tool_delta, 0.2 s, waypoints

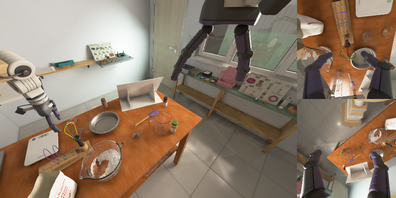R 134 111 229, 0 100 0, -100 0 3, 126, tips 0 -74 146, 0 74 147. L -448 433 354, 1 100 1, -51 -1 86, 75, tips 0 46 146, 0 -45 146. Base. Head 1 38. Camera 724, 0 62 79, 100 0 0

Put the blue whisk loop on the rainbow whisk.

R501503500500500500500i500500500 L550492506500498486501t500500500i500500500 B500500500
